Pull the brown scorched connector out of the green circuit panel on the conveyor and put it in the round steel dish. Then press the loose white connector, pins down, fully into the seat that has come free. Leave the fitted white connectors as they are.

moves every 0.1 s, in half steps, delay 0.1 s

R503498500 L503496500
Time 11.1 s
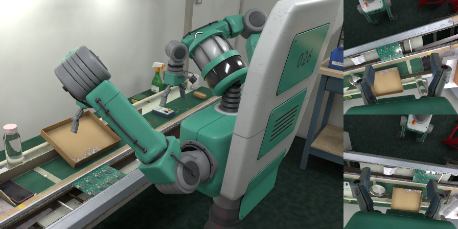C525 R510650595500600500437500422116e587571620 L437651534500600500437500422116e453575453

B505500500
B517500500
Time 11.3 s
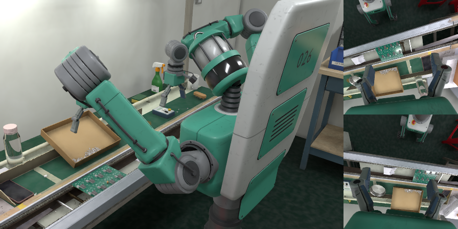C525 R510650595500600500437500422116e586571621 L437650534500600500437500422116e453575453

B530500500
B534500500
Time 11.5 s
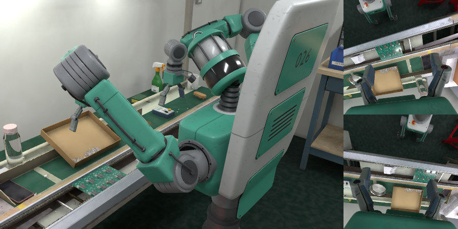C525 R506649598500600500437500422116e582571624 L433650537500600500437500422116e449575457

B525500500
hold
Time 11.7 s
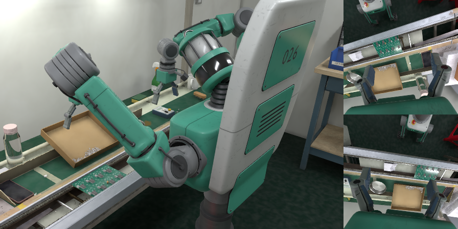C525 R499651603501600500437500422116e577571628 L426651542501600500437500422116e444575461

hold
hold
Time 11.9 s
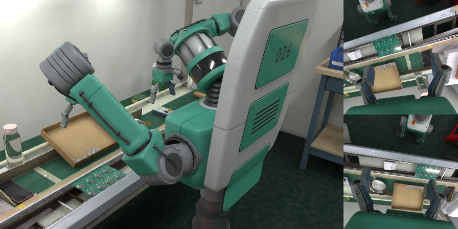C525 R500650602500600500437500422116e577571628 L427651542500600500437500422116e444574461

hold
L496502504
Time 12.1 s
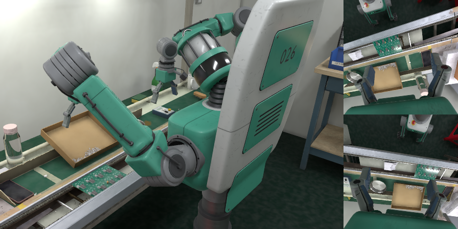C525 R500650602500600500437500422116e577571628 L428650541500600500437500422116e444574461

hold
hold
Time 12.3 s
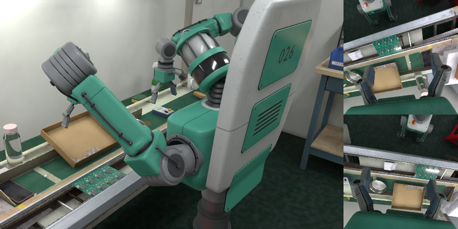C525 R500650603500600500437500422116e577571628 L427651542500600500437500422116e444575461

hold
hold
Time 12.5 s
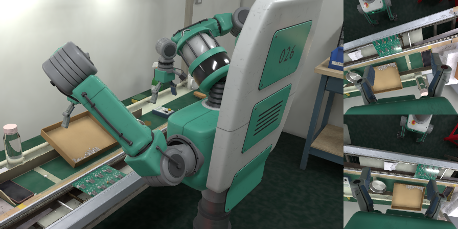C525 R500650602500600500437500422116e577571628 L428651541500600500437500422116e444574461

hold
R483518486500490500460 L486518509500498500460
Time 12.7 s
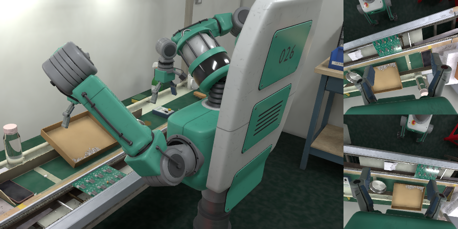C525 R500650602500600500437500422116e577571628 L427651541500600500437500422116e444575461

R461540471500480500460 L468540519500496500460
R437564456500472500460 L446566531500496500460
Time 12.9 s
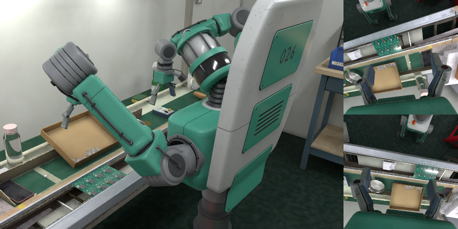C525 R497654600500600500442500418116e571572627 L425654543500600500438500421116e442576464

R424576450500466500500e391536487 L433580536500496500500
R419582443499464501500e385548485 L430586539501494501460
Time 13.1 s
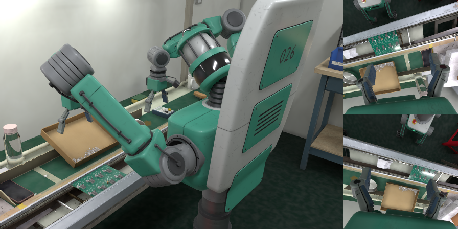C525 R488662595501600500452501412099e560575626 L418663547501600499439500421092e438580470

R419584443500464503460e386556480 L432588540501494501460
R421586444500462503460 L435588540501494501460
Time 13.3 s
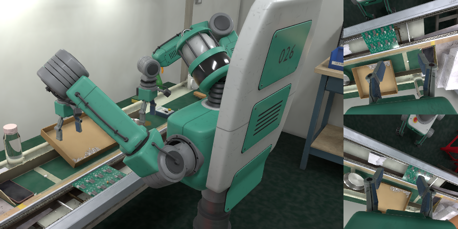C525 R480671589501600500464501407076e548581623 L410672551501600499441500419076e434586476

R422588445500462503460 L436590538501494501460e461572562
R425588445499464501460 L436590538501494501460e462578560
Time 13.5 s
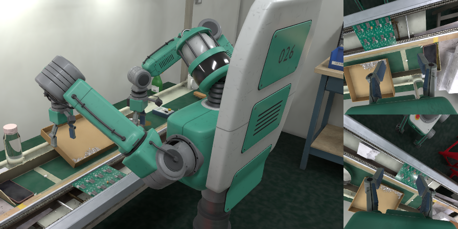C525 R471680583501600500477501403076e537587620 L403682555501600499443500418056e430592483

R426588447499466501460 L437592537501494501466e466584562
R428590451500466503460 L440594537500494503500e473588563
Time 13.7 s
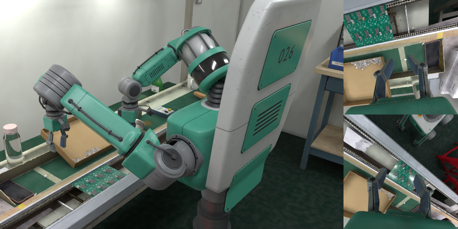C525 R463690578502600500490500401041e527595616 L396692559501600499444500417023e426601489

R431594454500466503480 L446596534500494503500
R437594456499470504500 L453592530
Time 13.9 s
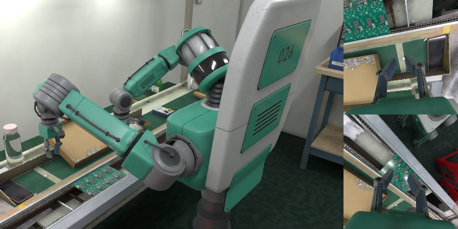C525 R456700573501600500502500400036e519605611 L390703563501600499446500416022e424610495

R445590462500474503500 L460586525503496503500
R458580471500480503500e455586466 L471576519
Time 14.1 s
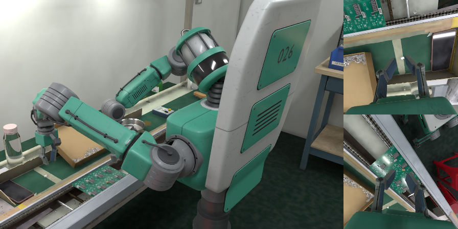C525 R450710568501600500511500401021e513614606 L385712565501600499447500415022e423618500

R470568480500484503500e467576474 L482562513
R484552491e478558485 L493546507501498501500
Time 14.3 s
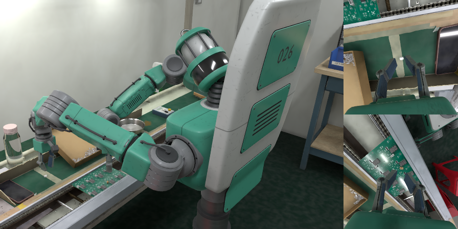C525 R446718566501600500517500402021e510621604 L383720567501600500448500415022e422625503

R493538496500496503500 L499532504
R501518499 L500514500
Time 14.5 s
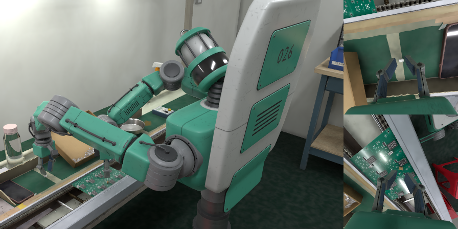C525 R445722565501600500519500402021e509625603 L382724567501600500448500414022e422628504

R503504500 L503502500
hold
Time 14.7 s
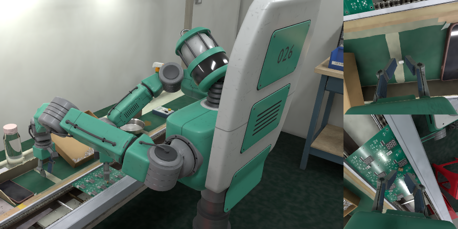C525 R445723565500600500519500402021e508625603 L382724567500600500448500414022e422628504

hold
hold
hold
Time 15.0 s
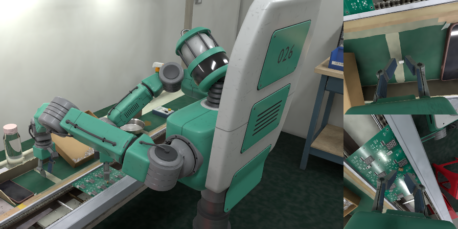C525 R445723565500600500519500402021e508625603 L382724567500600500448500414022e422628504

R504496501 L504494498
R504494501
R504494501 L504494498
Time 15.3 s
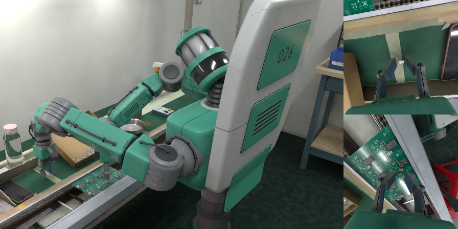C525 R445723565500600500519500402021e508625603 L382724567500600500448500414022e422628504

hold
hold
R504514498
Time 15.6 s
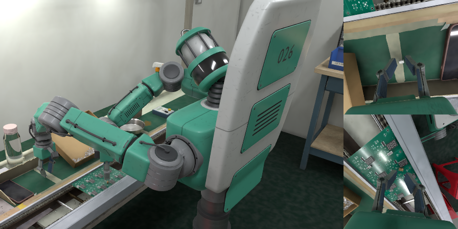C525 R445723565500600500519500402021e509625603 L383724567500600500448500414022e422628504

R504532498500498500500
R504536498 L503496500
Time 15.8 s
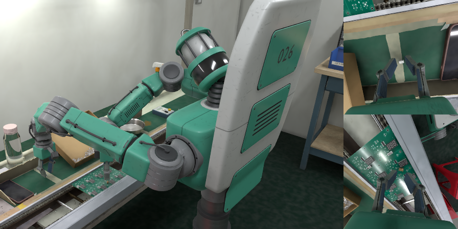C525 R445725565500600500519500402021e508627602 L383724567500600500448500414022e422628504

R503524500
R506510500
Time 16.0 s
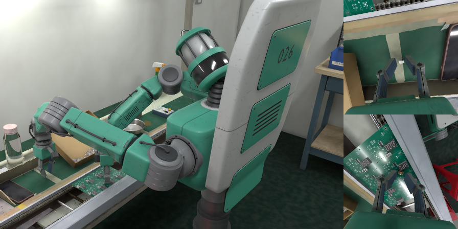C525 R445729565500600500520500402021e507629602 L382724567500600500448500414022e422628504

hold
hold
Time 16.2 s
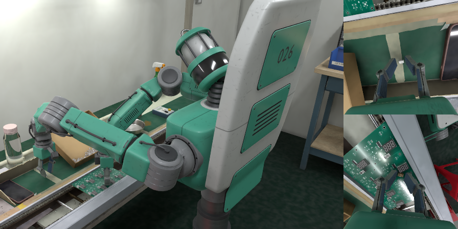C525 R445730565500600500520500402021e507629602 L383724567500600500448500414022e422628504

R503498500500500500488
hold
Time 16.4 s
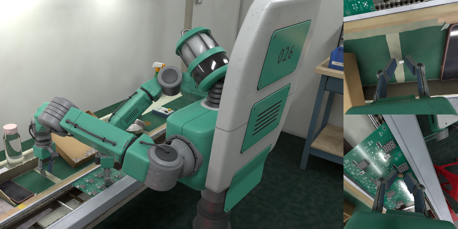C525 R445730565500600500520500402021e507629602 L383724567500600500448500414022e422628504

hold
hold
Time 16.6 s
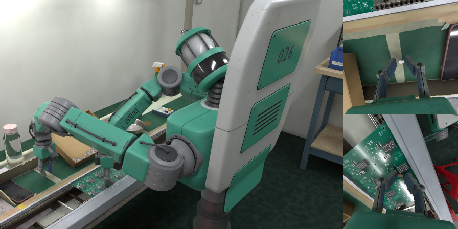C525 R445730565500600500520500402018e507629602 L383724567500600500448500414022e422628504

R503496500
hold
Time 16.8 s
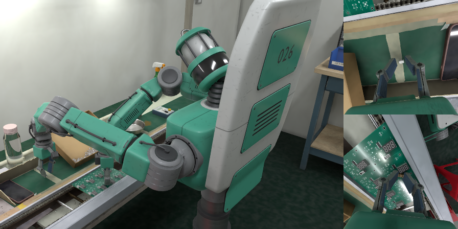C525 R445730565500600500520500402013e507629602 L383724567500600500448500414022e422628504

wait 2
R506466508501502501500
R510436521500508503500
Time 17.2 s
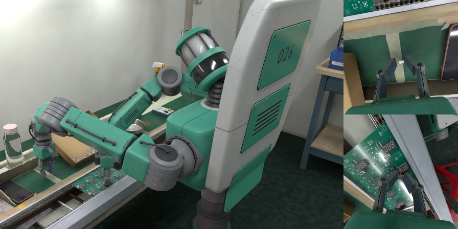C525 R446730565500600500520500402013e508627602 L383724567500600500448500414022e422628504

R523418552502518504500e531438546
R537420580502526504500
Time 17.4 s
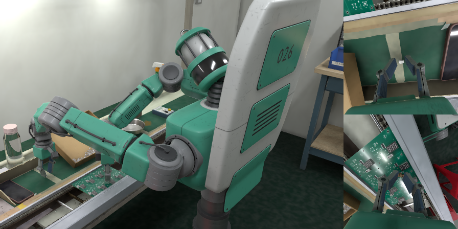C525 R447722568499600500516501401013e511620606 L382724567500600500448500414022e422628504

R546432602503532506500
R551448612503536506500e557440565
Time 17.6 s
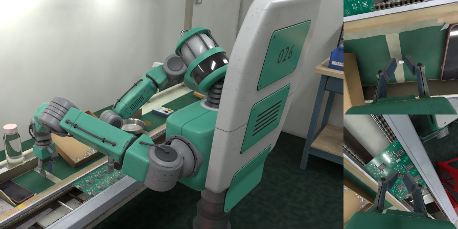C525 R450714577497600501506502400013e517611613 L383724567500600500448500414022e422628504

R554464617503540506500e560454565
R554472620503540506500e561460561
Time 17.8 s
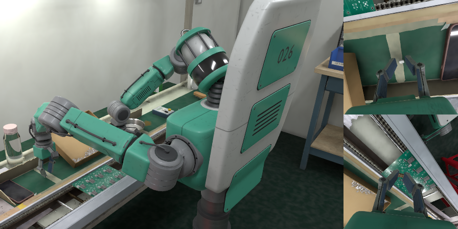C525 R456709589495600503492503400013e524605620 L383724567500600500448500414022e422628504

R554478620503540506500e559468556
R551480620502540507500e561474555
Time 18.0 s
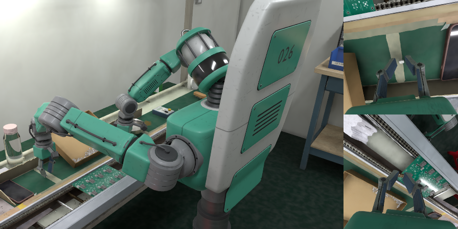C525 R461707602493600505478503402013e530601626 L383724567500600500448500414022e422628504

R547484622502538507500e559482551
R540484626503536508500e558490549
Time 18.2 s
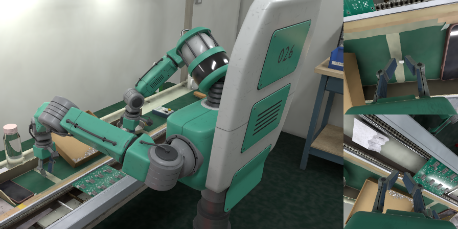C525 R466705614491599506464502407013e537598631 L383724567500600500448500414022e422628504

R532486627503532508500e552502550
R524490628502528507500
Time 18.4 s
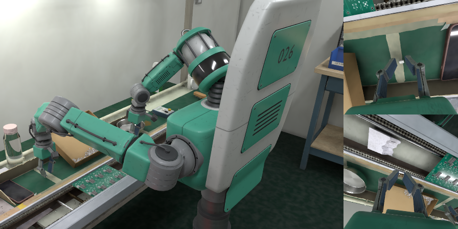C525 R470704627489599508453502412013e544598637 L383724567500600500448500414022e422628504

R509494630502524507500
R495498630502518507500
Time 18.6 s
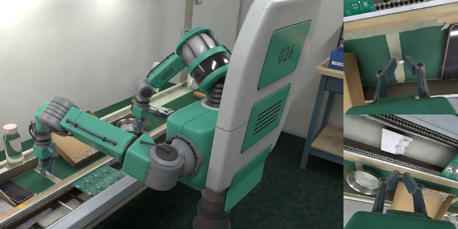C525 R472703641487599509444501417013e548599641 L383724567500600500448500414022e422628504

R478506625503510506500e504560540
R463516620504504504500e488576533
